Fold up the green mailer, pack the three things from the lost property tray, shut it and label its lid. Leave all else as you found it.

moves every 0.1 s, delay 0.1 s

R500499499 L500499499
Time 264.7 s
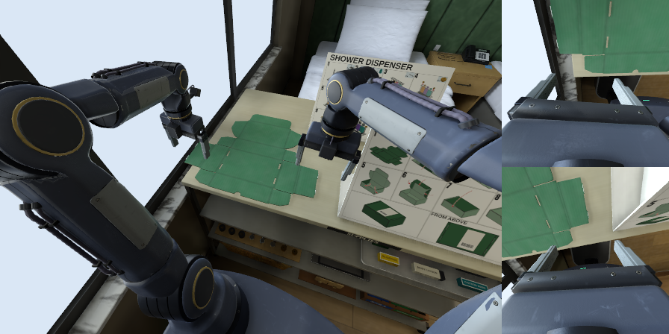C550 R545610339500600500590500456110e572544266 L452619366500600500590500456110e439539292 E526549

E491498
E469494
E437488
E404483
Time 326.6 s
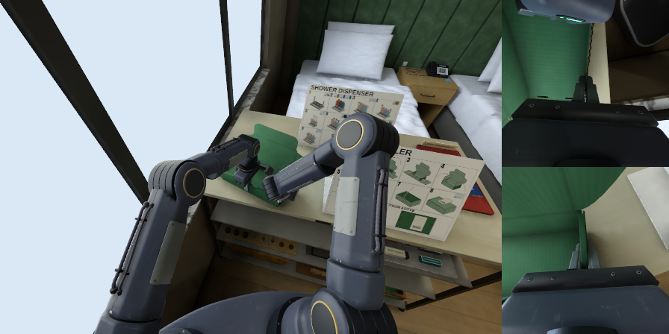C548 R537680382534577554584501446009e555569329 L495678381499600500446499416003e460589318 E488547

R491500497501501499500 L490499497499501500500 B499486504
R491499497 L489498498499502500500 B499487504
R490499497501501499500 L489498497 B499486504
R490499496 L488498496 B498485505
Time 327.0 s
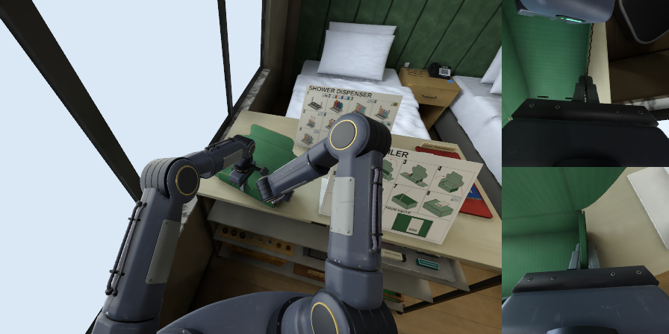C548 R532680381535577553583501445009e552570330 L491678381499600500445499417003e457586318 E488547

R490499496501501499500e494505505 L488498497499501500500 B498485505
R490500496 L488498497 B499485505
R489500497501501499500 L487499498499501500500 B499484505
R489500497501501499500 L487499497499501500500 B498483505
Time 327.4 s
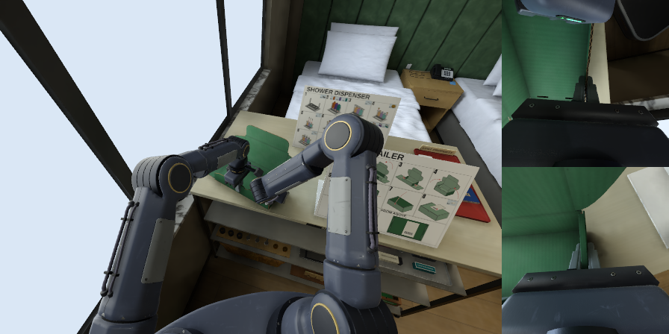C548 R528681380535577553583501444009e550571331 L486678380499600500444499417003e454585318 E488547

R490499496501501499500 L488498497500501500500 B498483505
R489499496501501499500 L487498497500502500500 B499483505
R489500497501501499500 L487499497 B499484505
R489500497501501499500 L487499497499501500500 B498484505
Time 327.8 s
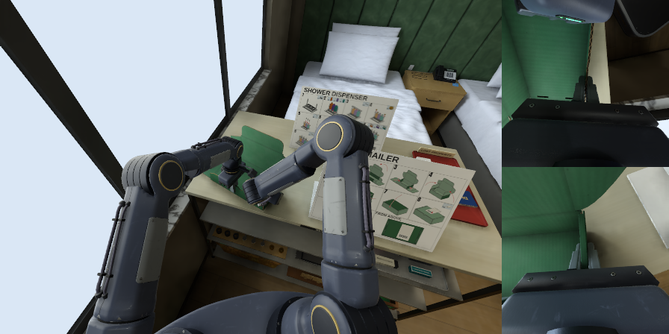C548 R523681378536577553582501442009e546572332 L481678380499600500442500418003e450583317 E488547

R488499496 L486498497 B498483505
R489499496501501499500 L487498497499502500500 B498483505
R489500497501501499500 L487499498 B499483505
R489500497501501499500 L487499498 B499483505
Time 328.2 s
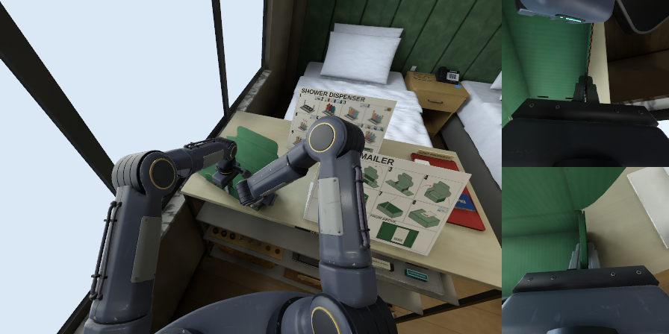C548 R517681377537577552581501441009e542574333 L475678379500600500441500419003e446581317 E488547

R489500497501501499500 L487499498499501501500 B499483505
R490500497501501499500 L488498497499501501500 B498484505
R489499497501501499500 L487498497499501500500 B498484506
R490499497 L488498498500502500500 B498485505
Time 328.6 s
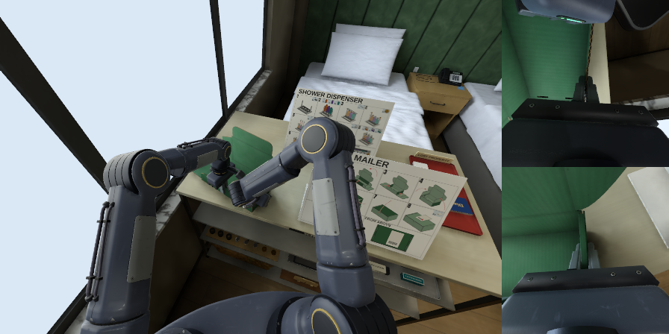C548 R513681376538577551580501440009e538574333 L471678378499600500440499420003e443580316 E488547

R490500497501501499500 L488499498 B499485504
R490500497501501499500 L488499498499501500500 B499485504
R491500498500501499500 L489499499499501500500 B499485505
R491499498 L489498498 B499486505
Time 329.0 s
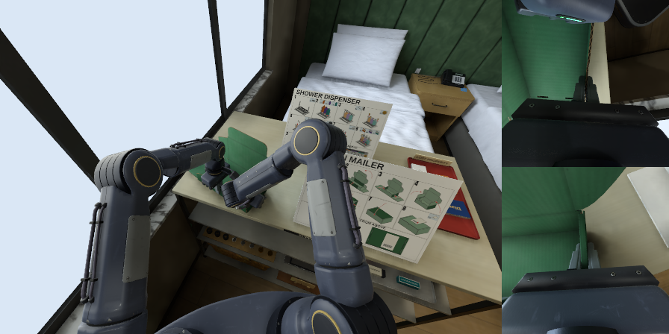C548 R507681375539577551579501438009e534576334 L466678378499600500438499421003e440580316 E488547

R492499497501501499500 L490498498500501500500 B499487504
R492500497 L490499498 B498487504
R493500498501501499500 L491499498499501500500 B499488504
R493499498 L491498499 B499489503
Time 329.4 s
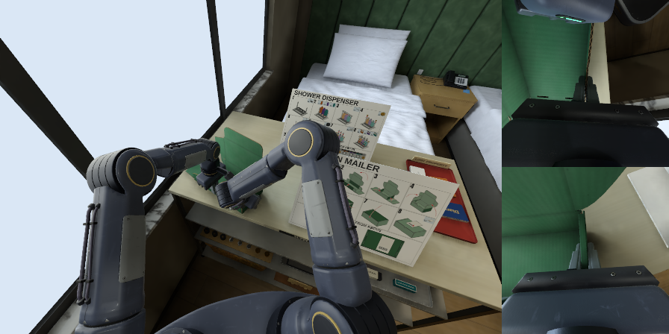C548 R503681374539577550578501437009e531577334 L462678378500600500437500422003e437579315 E488547

R494500499 L491499499499501501500 B499490503
R494500498501501499500 L492499498 B499490503
R495499498 L493498498 B499491503
R495499499 L493499499499501500500 B499492503
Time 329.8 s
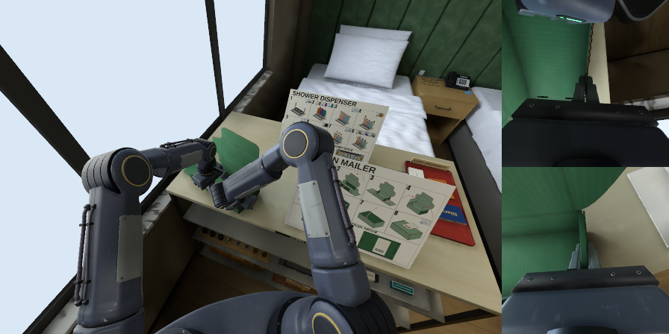C548 R500681373540577550577501437009e529578334 L459678378499600500437499423003e436579315 E488547

R496499499 L494499499 B499493502
R496500499501501499500 L494498499 B500493502
R497500498 L495498498 B500494502
R498500499 L496498499 B500495501
